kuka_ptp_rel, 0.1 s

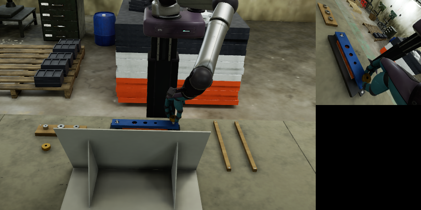R joints -36 86 -52 65 -141 -83 -44, 535 26 86, 0 0 -100, -84 -54 0, 24, tips 15 28 124, 24 66 125, 7 67 125, -10 43 56, -22 42 51. Torso joints 862. Base. Camera 1648 -75 771, -87 3 -49, 1 100 4

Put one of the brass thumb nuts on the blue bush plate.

PTP_REL {A1 0.09, A2 0.16, A3 0.04, A4 -0.33, A5 0.03, A6 -0.09, A7 0.15}
GRIP(9.4)
